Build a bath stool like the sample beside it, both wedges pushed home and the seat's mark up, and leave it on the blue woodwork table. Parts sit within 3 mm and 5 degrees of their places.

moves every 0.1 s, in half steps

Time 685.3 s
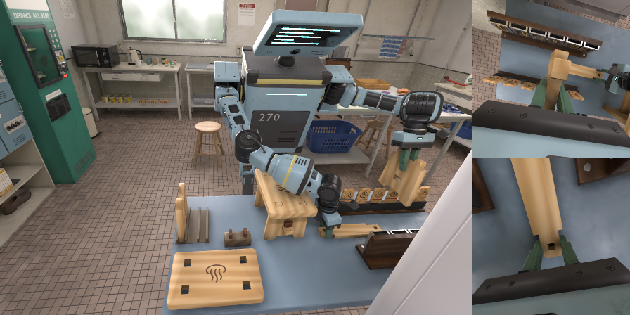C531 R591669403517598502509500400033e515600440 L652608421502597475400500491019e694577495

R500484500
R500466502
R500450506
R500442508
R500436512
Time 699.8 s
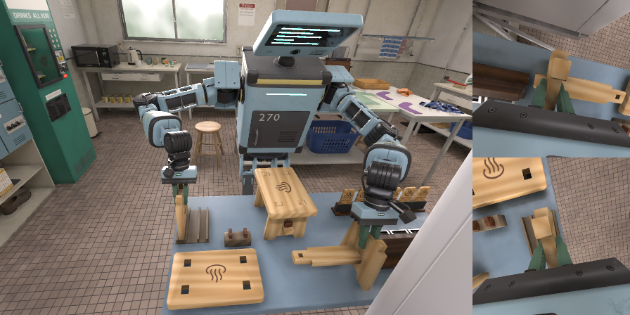C531 R458639406501597474400499491020e414582484 L600639366497596473401495491019e640590447

R500460500e498482498
R500466500
R500476502
R500488502
hold
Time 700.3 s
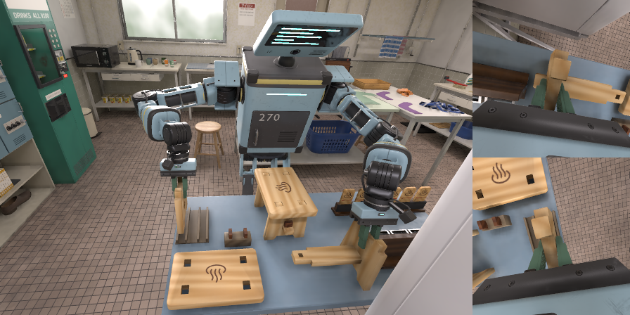C531 R458633406502597474400499491020e413579484 L600639366497596473401495491019e640590447

hold
R516496486
R532492474
R550488462
R562484452
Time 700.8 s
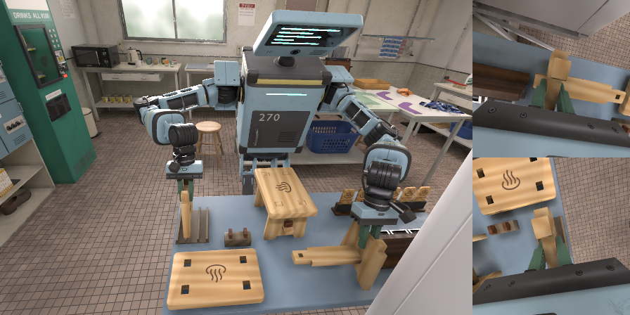C531 R466631399502597475400500491020e417583477 L600639366497596473401495491019e640590447

R568484448
R568484448 L500500500500500502500
R568484448
R568482446
R570484448
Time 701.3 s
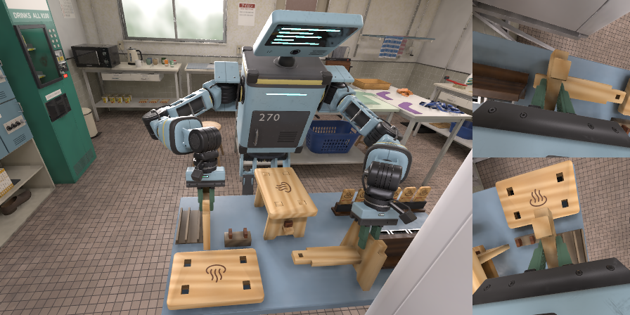C531 R484627385502597475400500491020e432588458 L600640366497596473401494491019e640590447

R570484448
R568484448
R570484448
R572490452
R574496454
